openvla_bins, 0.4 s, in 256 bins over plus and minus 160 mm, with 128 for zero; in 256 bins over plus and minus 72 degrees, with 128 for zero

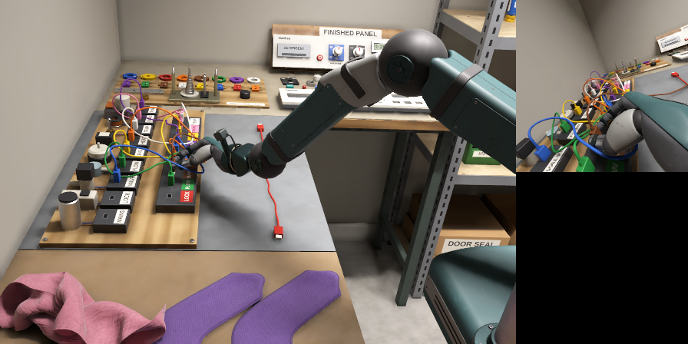R -181 -21 1126, -92 35 17, -4 -51 86, 5, tips 16 32 124, 17 59 125, 7 45 63. Base. Camera 608, 6 -87 -49

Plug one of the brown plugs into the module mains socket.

128 131 129 128 128 128 0 128 128 128 128 128 128 128 128 128 128 128 128
